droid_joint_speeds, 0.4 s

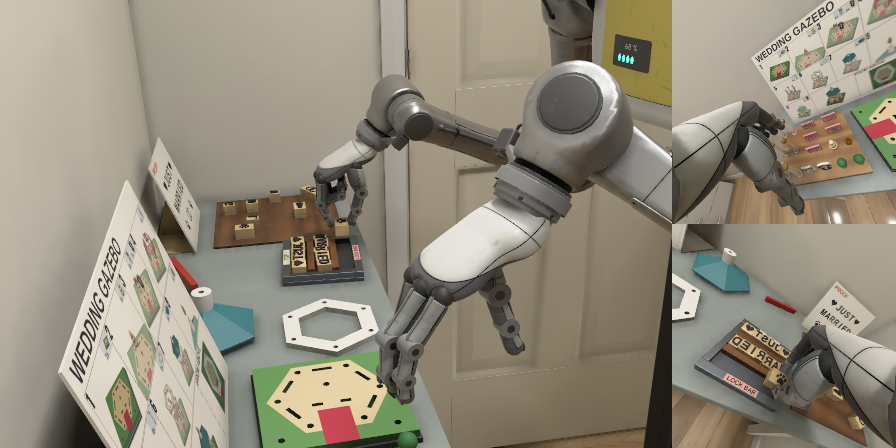R joints -20 15 13 134 9 -81 16, 363 -464 67, -2 -1 -100, 93 -38 -1, 9, tips 16 33 134, 16 68 135, 7 48 68, -11 47 60. L joints 30 44 -39 134 25 -99 62, 552 200 218, 0 0 -100, -100 0 0, 104, tips 9 10 133, 25 -112 135, 6 -113 135, -11 -113 131. Torso joints 812. Base. Camera 866 688 596, -36 -84 -39, -91 41 -5

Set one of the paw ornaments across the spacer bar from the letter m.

[-0.01, 0.00, 0.00, -0.01, 0.01, 0.02, -0.01, 1.00, 0.000, 0.000, 0.000, 0.000, 0.000, 0.000, 0.000, 0.000, 0.000, 0.000, 0.000, 0.000, 0.00, 0.00, 0.00, 0.00, 0.00, 0.00, 0.00, 0.00, 0.000, 0.000, 0.000, 0.000, 0.000, 0.000, 0.000, 0.000, 0.000, 0.000, 0.000, 0.000, 0.000, 0.000, 0.000, 0.000]
